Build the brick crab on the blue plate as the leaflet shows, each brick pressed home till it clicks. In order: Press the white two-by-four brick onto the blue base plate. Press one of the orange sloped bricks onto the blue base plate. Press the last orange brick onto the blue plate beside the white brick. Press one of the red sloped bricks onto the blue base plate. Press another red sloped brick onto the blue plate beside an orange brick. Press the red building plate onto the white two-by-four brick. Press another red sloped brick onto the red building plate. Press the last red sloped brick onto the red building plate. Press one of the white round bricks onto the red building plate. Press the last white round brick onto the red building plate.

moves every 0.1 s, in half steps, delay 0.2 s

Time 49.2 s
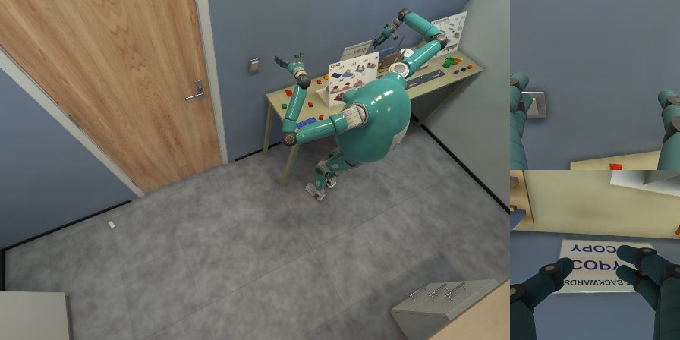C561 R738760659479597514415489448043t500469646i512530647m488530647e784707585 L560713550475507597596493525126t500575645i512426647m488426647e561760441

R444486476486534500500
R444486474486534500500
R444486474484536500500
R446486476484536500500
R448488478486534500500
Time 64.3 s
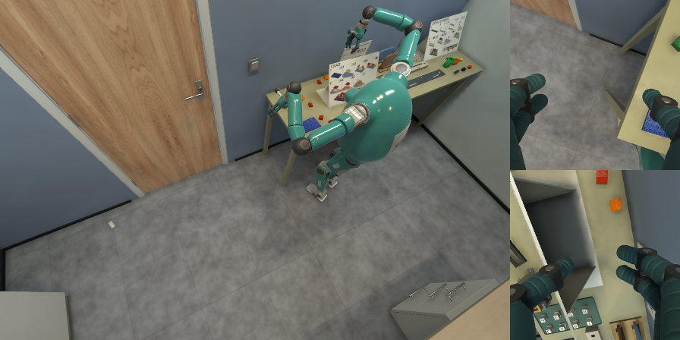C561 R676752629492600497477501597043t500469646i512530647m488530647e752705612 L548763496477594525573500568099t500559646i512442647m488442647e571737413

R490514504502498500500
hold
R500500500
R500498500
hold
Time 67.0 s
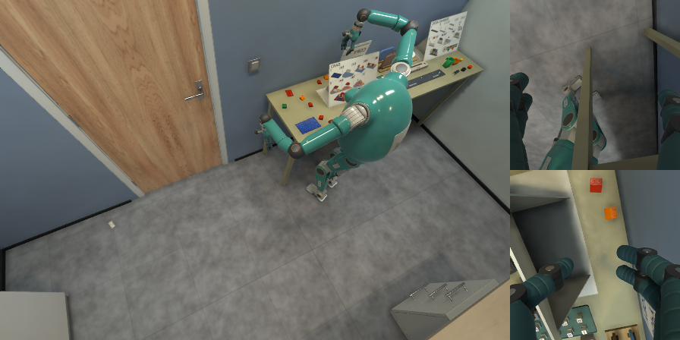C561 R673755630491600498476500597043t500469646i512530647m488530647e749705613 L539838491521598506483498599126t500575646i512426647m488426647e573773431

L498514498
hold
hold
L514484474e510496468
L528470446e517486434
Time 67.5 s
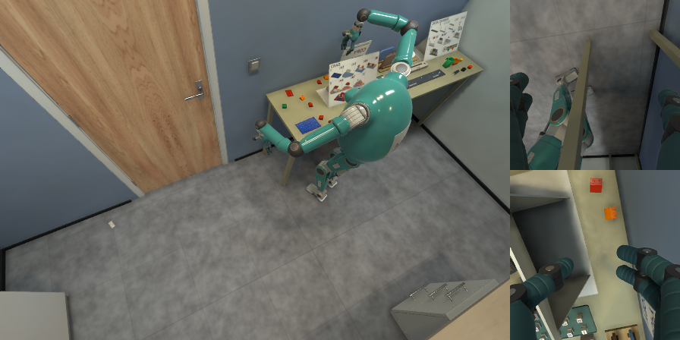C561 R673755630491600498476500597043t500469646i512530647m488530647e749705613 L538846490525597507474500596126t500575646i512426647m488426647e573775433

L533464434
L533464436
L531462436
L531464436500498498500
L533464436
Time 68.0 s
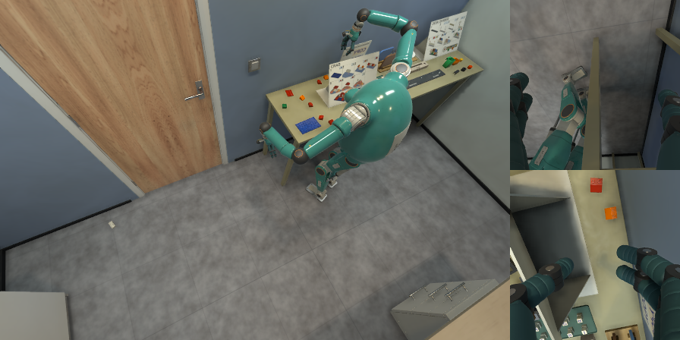C561 R673755630491600498476500597043t500469646i512530647m488530647e749705613 L546837476524597507474500597126t500575646i512426647m488426647e579768414

L533464436e531460438
L531464434e535460440
L529468440
L520480464
L506492488
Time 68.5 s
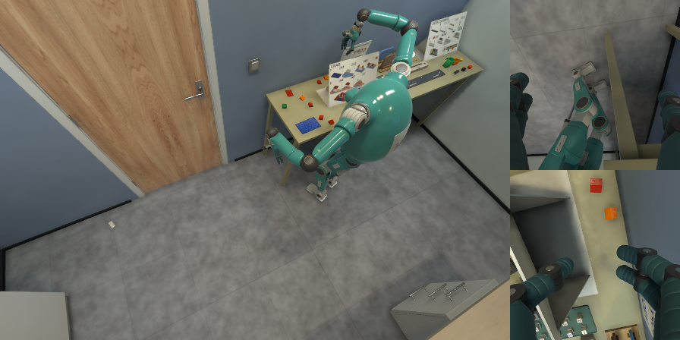C561 R673755630491600498476500597043t500469646i512530647m488530647e749705613 L555827459525597507474500596126t500575646i512426647m488426647e588756397

hold
hold
R470498484500504496500 L496484496500514500500
R442496469502506494500 L494468490500530500500
R428494463502506492500 L492462488500536500500
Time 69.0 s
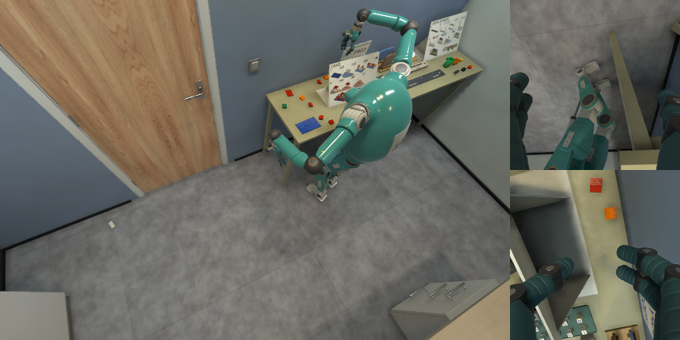C561 R672755630492600498477500597043t500469646i512530647m488530647e747705614 L557825456525597506475500597126t500575646i512426647m488426647e588754396

R428494463502508492500e422490513 L490460488500536500500
R430494461502508492500e420486507 L492460488500536498500
R432496461502506492500 L492460490500534498500
R430494463500506494500 L492460490500534500500
R430498465500506492500 L494462488500536500500
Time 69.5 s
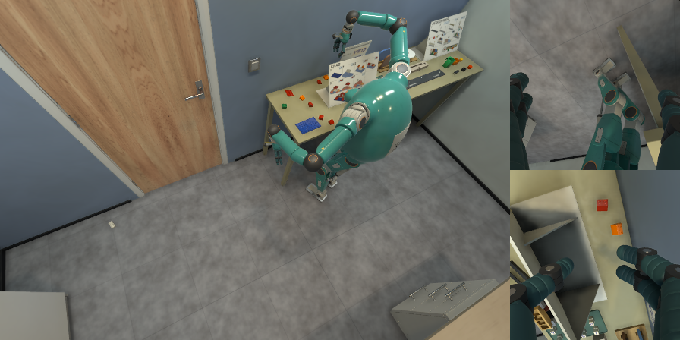C561 R653754620499600500483500599043t500469646i512530647m488530647e725703617 L555814453526597498508500600126t500575646i512426647m488426647e585746397

R430496463502506492500 L492460488500536500500
R430494463502506492500 L492460488500536500500e494482504
R430494463502506494500 L492460490500534500500
R430494463502506494500 L494462490500534500500
R430494463502508494500e416490467 L494460488500534498500e496466502
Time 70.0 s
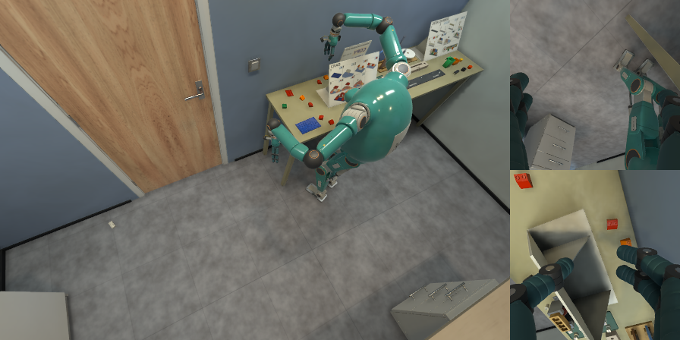C561 R634752610507600500489501599043t500469646i512530647m488530647e702702613 L553804450523597490541500591126t500575646i512426647m488426647e584740397

R436496465502508494500 L494464488500532498500e496458504
R460498478502504496500 L494478492498520500500e496470504
R486498492 L498492498
L502498500500502500500
hold
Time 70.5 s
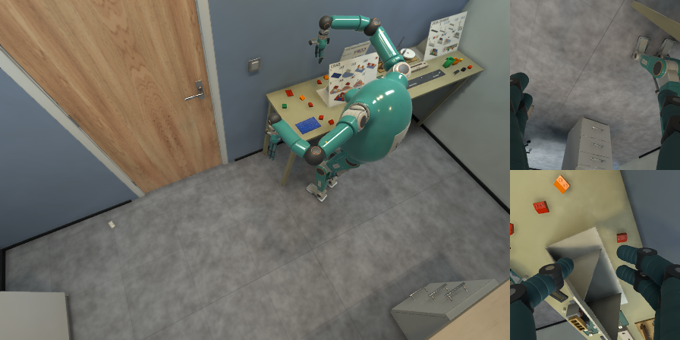C561 R620751601512599501494500600043t500469646i512530647m488530647e686701606 L551796448520597484562500578126t500575646i512426647m488426647e583732397

hold
L500498500502514500500
L500494502502528500500
L500490502502534502500
L500490500502534502500
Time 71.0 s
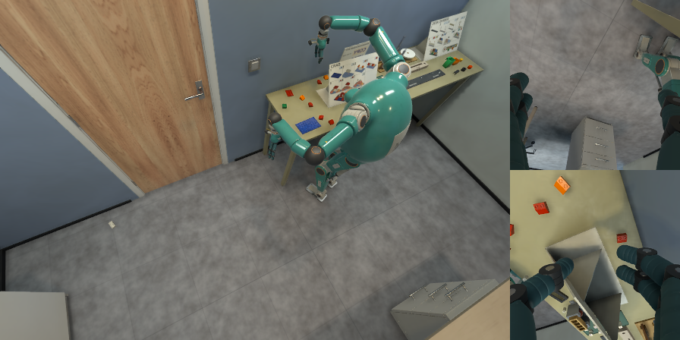C561 R620751601512599501494500600043t500469646i512530647m488530647e687701607 L551795448519597483568499573126t500575646i512426647m488426647e583732397

L500492500504534500500
L500492500504534500500
L500492500502534502500
L502490500502534502500
L502490500502534500500
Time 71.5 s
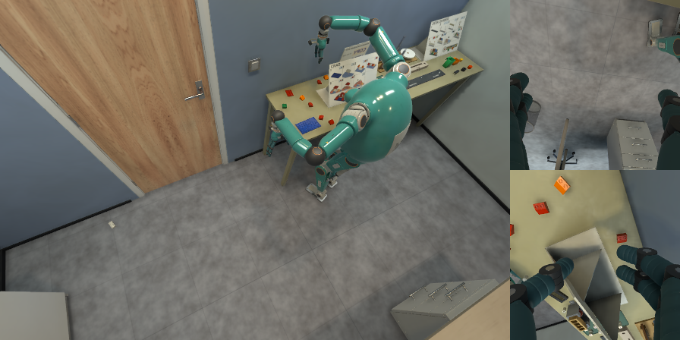C561 R620751601512599501494500600043t500469646i512530647m488530647e687701607 L551793448512597481588499547126t500575646i512426647m488426647e584733396

L500492500502534500500e506492494
L500492498504534500500e510482490
L500490498504534502500
R500500500 L500490500502534502500
L502494500502534500500
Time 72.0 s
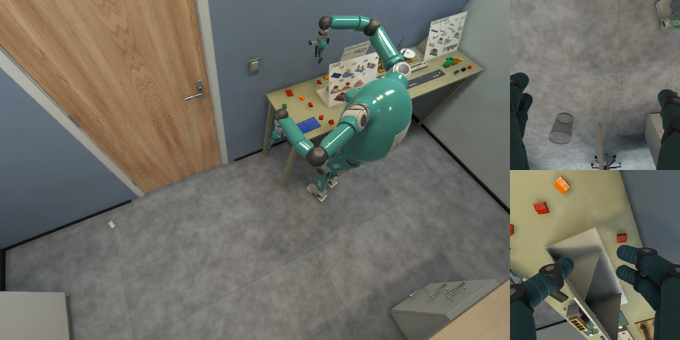C561 R620751601512599501494500600043t500469646i512530647m488530647e687700606 L551790448504598481599499517126t500575646i512426647m488426647e587731394

L500492502502534500500
L500492500502532500500
L500494500502520500500
hold
hold
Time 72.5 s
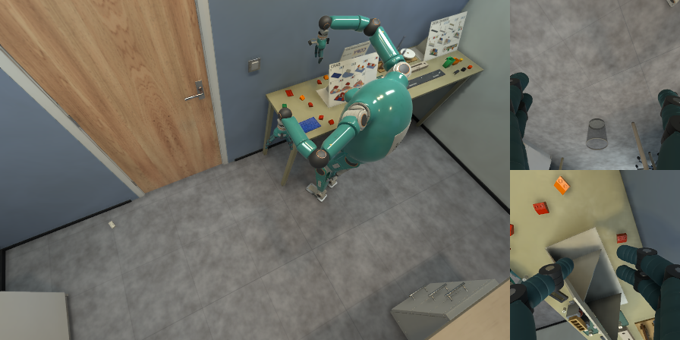C561 R620751601512599501494500600043t500469646i512530647m488530647e687701606 L551788448498598483599500486126t500575646i512426647m488426647e588733392

L500502500500516500500
L502500500500532500500
L502500500500536500500
L500500500500536500500
L500500500500536500500
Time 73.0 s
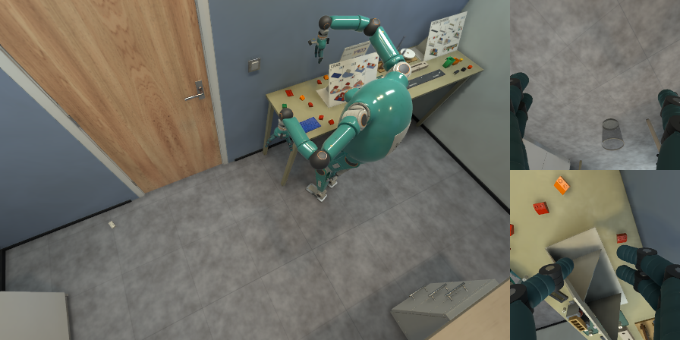C561 R620751601512599501494500600043t500469646i512530647m488530647e687701606 L551788448495598483595500470126t500575646i512426647m488426647e590734391

L500500498500536500500
L502500498500538500500
L502500500500538500500
L500500500500536500500
L500500500500536500500
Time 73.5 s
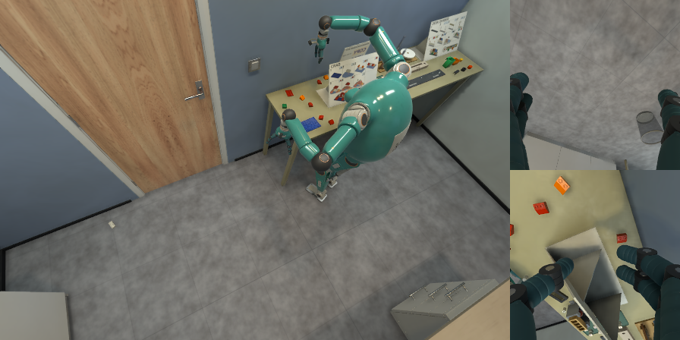C561 R620751601512599501494500600043t500469646i512530647m488530647e687701606 L551788448489598486579500439126t500575646i512426647m488426647e592735389

L500500500500536500500
L500500500500534500500
L500500500500522500500
hold
hold
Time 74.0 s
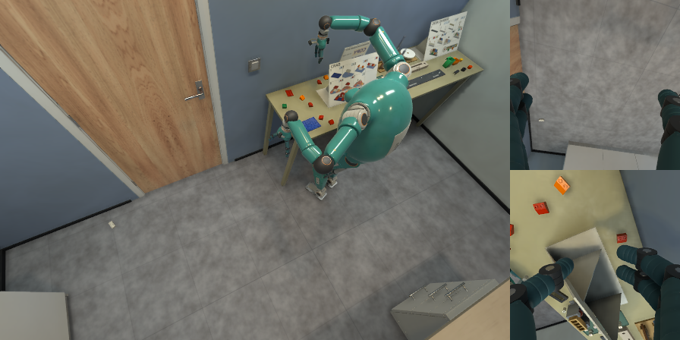C561 R620751601512599501494500600043t500469646i512530647m488530647e687701606 L551788448485598490556500417126t500575646i512426647m488426647e595737387

hold
B500505500
B499513500
B498519500
L496504494 B499518501
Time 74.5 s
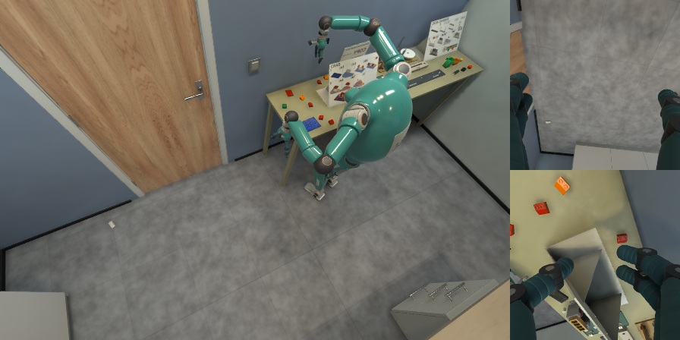C561 R619752601512599501494500600043t500469646i512530647m488530647e685701605 L550787447485598490555500416126t500575646i512426647m488426647e593737385

B499512501
hold
B500501499
hold
B500502500
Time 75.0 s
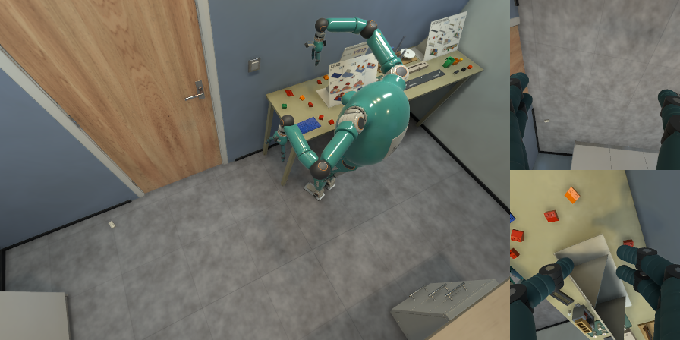C561 R615751596512599501494500600043t500469646i512530647m488530647e681701600 L546788442485598491555500416126t500575646i512426647m488426647e590737381

B500504501
B500505500
B500505500
B499506500
B499507500
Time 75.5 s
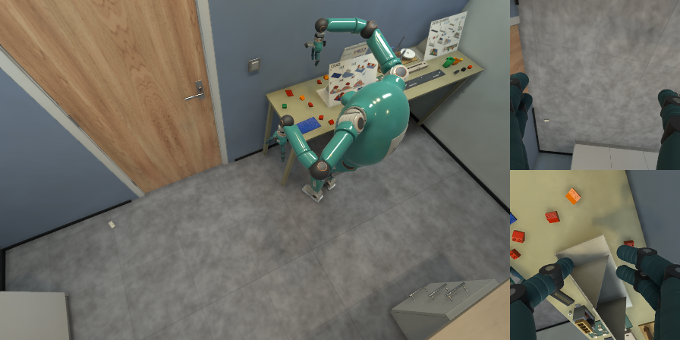C561 R613751594512599501494500600043t500469646i512530647m488530647e680701599 L545788440485598491555500416126t500575646i512426647m488426647e588737380

B499508500
B500509500
B500509500
B500509500
B499509501
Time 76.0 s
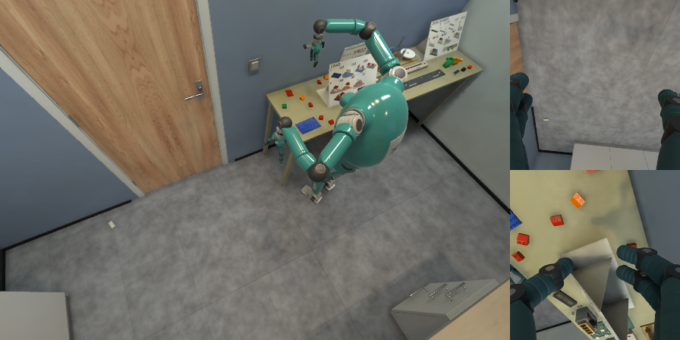C561 R610751591512599501494500600043t500469646i512530647m488530647e677701596 L542788437485598491555500416126t500575646i512426647m488426647e585737377

B499510501
B499511500
B499511500
B499511500
B500511500
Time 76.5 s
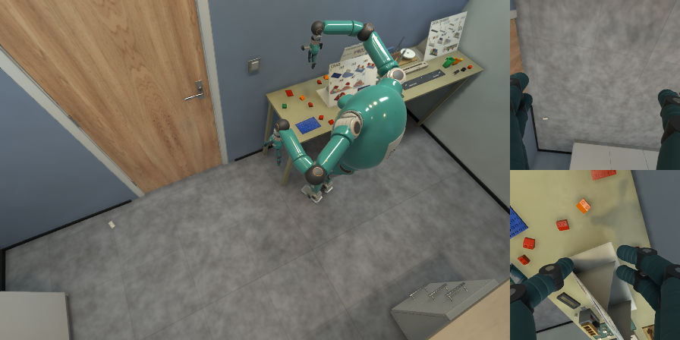C561 R606751587512599501494500600043t500469646i512530647m488530647e673701592 L538788433485598491555500417126t500575646i512426647m488426647e582737372

B500510500
B499510500
B499510500
B499510500
B500510501
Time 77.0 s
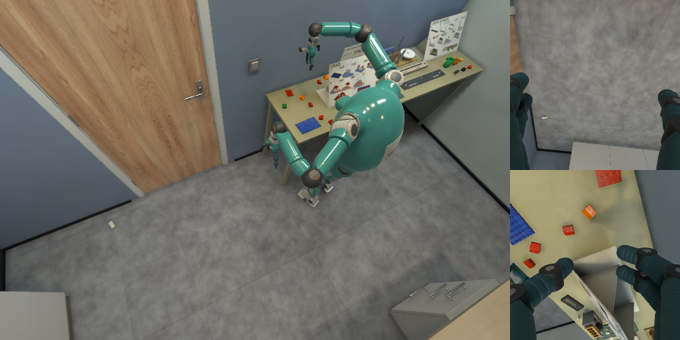C561 R602751583512599501494500600043t500469646i512530647m488530647e669701588 L534788429485598491555500417126t500575646i512426647m488426647e578737368

B500510501
B499509500
B499508500
B500507500
B500507500
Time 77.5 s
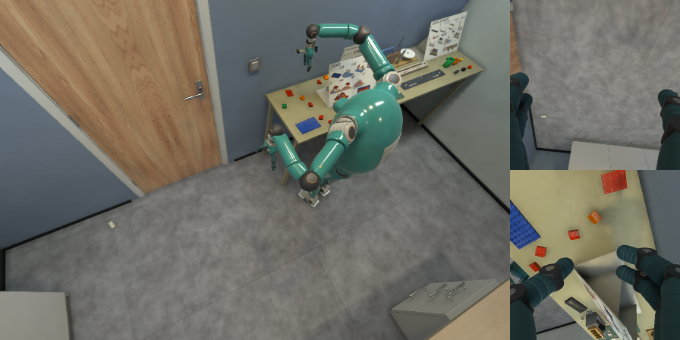C561 R599751579512599501494500600043t500469646i512530647m488530647e665701584 L531788425485598491555500417126t500575646i512426647m488426647e574737364

B499506500
B499505500
B500505500
hold
B500503500
